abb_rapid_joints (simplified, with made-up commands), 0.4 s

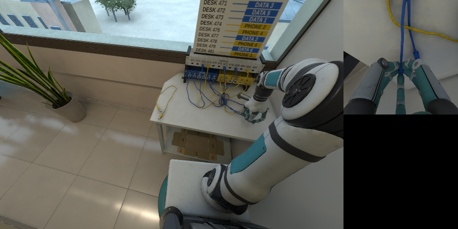R joints 25 10 114 -14 61 81, 435 -235 49, -15 -16 -98, -14 -97 18, 18, tips 0 -13 145, 13 -3 145, 8 10 146, -14 19 144, -12 -4 147. Torso joints 479. Base. Camera 14 193 616, 58 5 -81, 9 -100 0
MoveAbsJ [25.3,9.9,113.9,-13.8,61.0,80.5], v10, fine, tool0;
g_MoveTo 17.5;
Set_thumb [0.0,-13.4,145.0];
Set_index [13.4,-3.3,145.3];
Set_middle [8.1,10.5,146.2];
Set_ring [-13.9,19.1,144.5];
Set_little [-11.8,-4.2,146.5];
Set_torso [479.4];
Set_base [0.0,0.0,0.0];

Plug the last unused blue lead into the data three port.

MoveAbsJ [21.6,3.0,118.6,-15.0,59.3,78.6], v100, fine, tool0;
g_MoveTo 2.6;
Set_thumb [0.0,-5.2,140.7];
Set_index [-0.9,0.6,137.1];
Set_middle [-1.0,-1.9,137.0];
Set_ring [-6.9,9.9,139.3];
Set_little [4.5,1.7,136.3];
Set_base [0.2,-0.1,0.0];
